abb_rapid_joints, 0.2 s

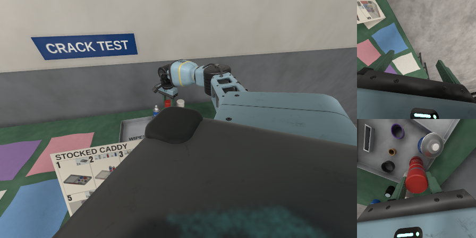R joints 86 71 -89 56 -88 78 -95, 427 -664 158, 1 0 -100, 99 -17 1, 49. L joints 114 35 -76 69 94 -116 37, 525 273 464, 0 0 -100, 0 100 0, 110. Torso joints 513. Base. Head -63 41. Camera 56 -75 646, 34 -67 -66, -89 -45 0
T_ROB_R: MoveAbsJ [85.6,70.9,-88.6,56.3,-87.5,78.3,-95.4], vmax, fine, tool0;
T_ROB_R: g_MoveTo 48.5;
T_ROB_L: MoveAbsJ [113.7,34.5,-76.1,69.2,94.3,-115.5,37.2], vmax, fine, tool0;
T_ROB_L: g_MoveTo 110.0;
Set_torso [513.4];
Set_base [0.0,0.0,0.0];
Set_head [-62.9,41.4];

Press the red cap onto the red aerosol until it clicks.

T_ROB_R: MoveAbsJ [85.1,70.7,-88.7,56.0,-87.4,77.9,-95.5], vmax, fine, tool0;
T_ROB_R: g_MoveTo 38.8;
T_ROB_L: MoveAbsJ [113.6,34.5,-76.2,69.2,94.3,-115.5,37.2], vmax, fine, tool0;
Set_head [-62.8,41.4];
